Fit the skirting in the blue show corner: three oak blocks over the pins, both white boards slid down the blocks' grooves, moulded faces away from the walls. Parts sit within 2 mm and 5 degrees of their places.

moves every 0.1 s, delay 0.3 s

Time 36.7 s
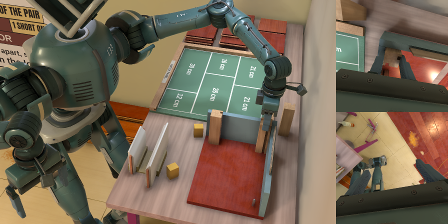C539 R428691406500600500435500424110e358661414 L580718499500600500473500404035e546652565

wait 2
L501522501
L501524501501500501500
hold
L502523501
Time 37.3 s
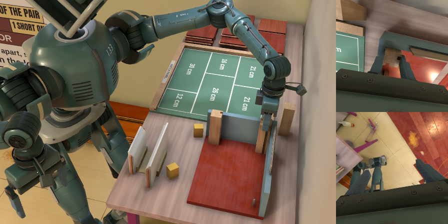C539 R427691406500600500435500424110e358661414 L580718499501600500473500404035e546652565

L501516502
L501508502
L501504502
L501502501500500501513
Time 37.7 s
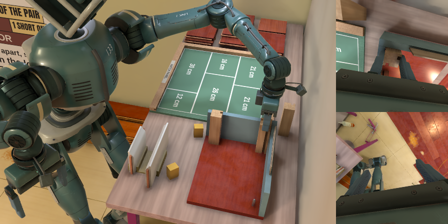C539 R427691406501600500435500424110e358661414 L580718499501600500473500404035e546653565

hold
hold
hold
hold
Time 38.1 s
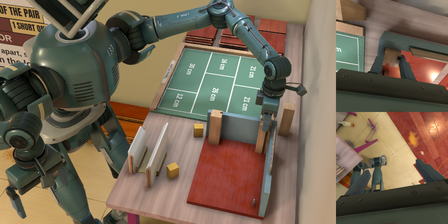C539 R428691406500600500435500424110e358661414 L580718499500600500473500404036e546653565

hold
L501494501e498494499
L501486502
L504477504499500497500
L509475511498500493504
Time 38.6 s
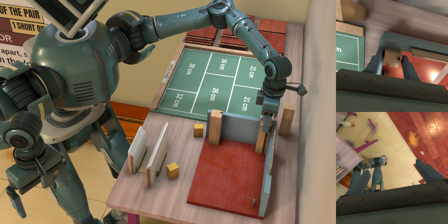C539 R428691406500600500435500424110e358661414 L580718499500600500473500404047e546653565

L519484523497500489500
L527495533497500486507e498506539
L530503537496499485500
L528505536496499486500
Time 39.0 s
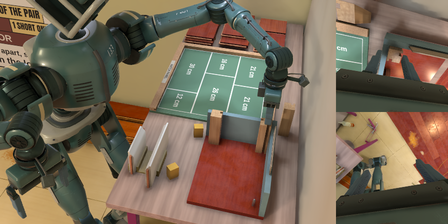C539 R428691406500600500435500424110e358661414 L582710501504600499473500404048e544649568

L523506531497500489500
L519506524498500492500
L514505517499500494500
L509504512500500496503
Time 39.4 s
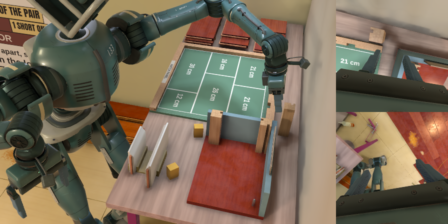C539 R428691406500600500435500424110e358661414 L594709516525597493474500403055e543652585

L504502507
hold
hold
hold
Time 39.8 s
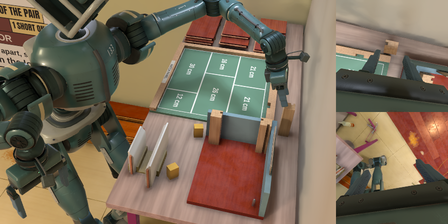C539 R428691406500600500435500424110e358661414 L600711524533594491474501404057e542656593

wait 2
L503507498
L507515497500499501497
L508520497
L508519498
L506517499
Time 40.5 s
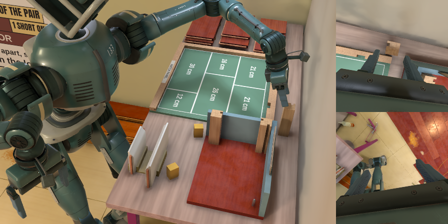C539 R428691406500600500435500424110e358661414 L601712525534594492474501404058e542656593

L505514499
L503508499
L501502499499500500497
L500500500499500500497
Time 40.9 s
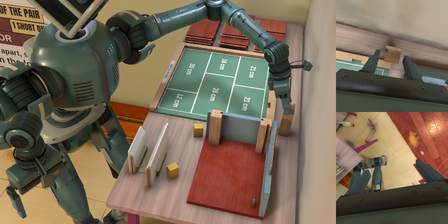C539 R428691406500600500435500424110e358661414 L604720524533594492474501403055e544658589

L500500501500500500460
L500500500501500500460
L500500500500500500460
L500500500500500500464
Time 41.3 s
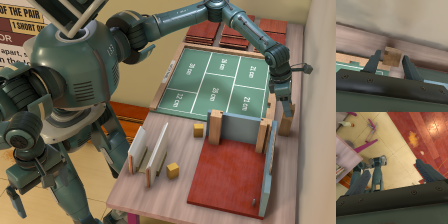C539 R428691406500600500435500424110e358661414 L605722523533594491474500403052e544659589

hold
hold
L500491500
L499481499
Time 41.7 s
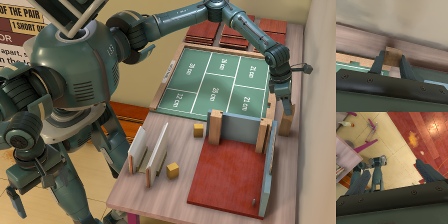C539 R428691406500600500435500424110e358661414 L605723523533594492474500403035e544659589

L496467497
L492459494e496485500
L485454489e495480498
L479454484
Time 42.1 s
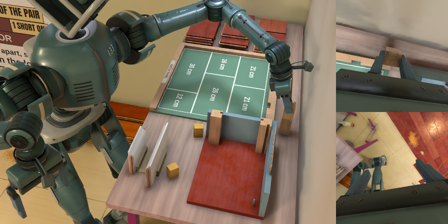C539 R428691406500600500435500424110e358661414 L605719523533594492474501403035e544658589

L477455482
L476456482500501500500
L475458479
L474462474
